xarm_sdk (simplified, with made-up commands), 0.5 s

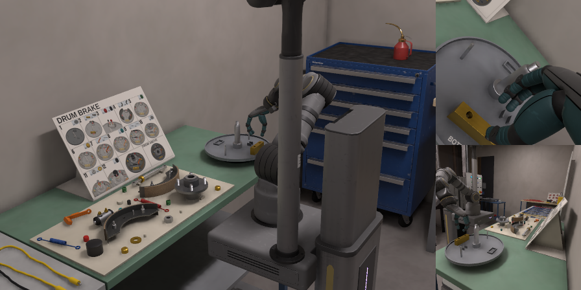R 374 -403 966, 0 1 -100, 100 5 0, 30, tips 13 18 105, 20 61 105, 5 60 105. Base. Camera -601 1172 1689, 55 -74 -38, -81 -58 -3
arm.set_servo_cartesian([374.2, -402.7, 965.7, -180.0, -0.7, 93.0])
arm.set_gripper_position(318)
arm.move_thumb(12.7, 17.8, 104.7)
arm.move_index(20.5, 60.6, 105.0)
arm.move_middle(5.2, 60.4, 105.2)
base.move(0.0, 0.0, 0.0)

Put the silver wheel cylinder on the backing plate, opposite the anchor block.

arm.set_servo_cartesian([374.5, -400.2, 967.6, -180.0, -0.8, 93.0])
arm.set_gripper_position(321)
arm.move_thumb(12.8, 17.9, 104.7)
arm.move_middle(5.2, 60.3, 105.1)
base.move(3.9, -8.6, 0.0)
